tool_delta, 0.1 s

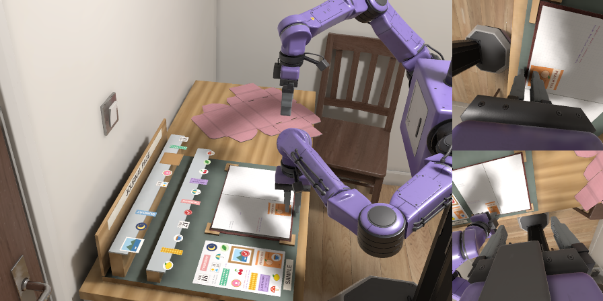R 188 643 1232, 0 100 0, 18 0 98, 94. L 203 874 1047, 7 100 -2, -98 7 18, 16. Base. Camera 919, 1 55 84, 100 -2 0

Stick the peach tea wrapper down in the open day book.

R500500500 L500501506
